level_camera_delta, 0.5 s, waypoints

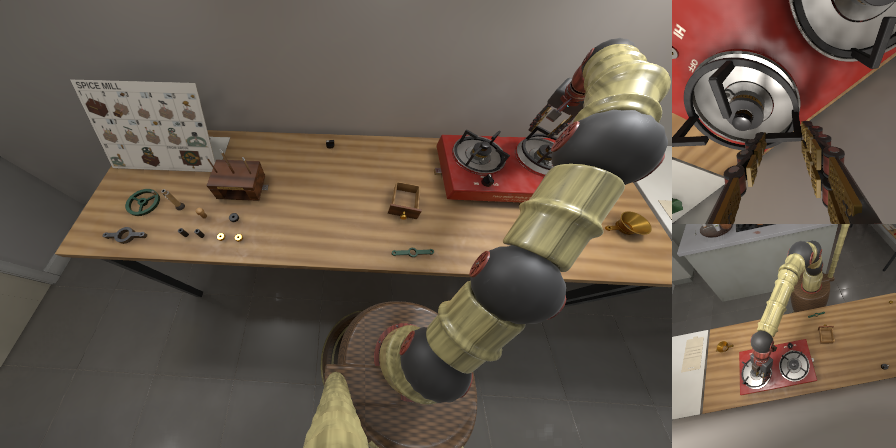R 706 563 670, 30 91 28, -68 -1 74, 46. Base. Camera 736, 0 88 47, 100 0 0

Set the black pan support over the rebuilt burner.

R500519500499500499490 B500500500
